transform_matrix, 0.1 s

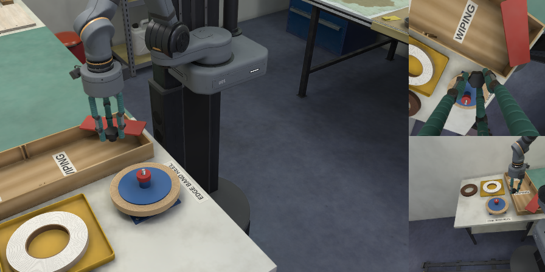R 163 -403 159, 0 0 -100, -95 33 0, 42. Base. Camera 1052 -700 833, -66 45 -61, 56 83 0
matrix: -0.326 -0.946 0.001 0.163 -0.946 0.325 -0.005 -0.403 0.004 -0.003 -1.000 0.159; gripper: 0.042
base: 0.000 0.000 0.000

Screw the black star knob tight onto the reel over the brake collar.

matrix: -0.156 -0.988 0.006 0.218 -0.988 0.156 0.003 -0.392 -0.004 -0.006 -1.000 0.159; gripper: 0.029
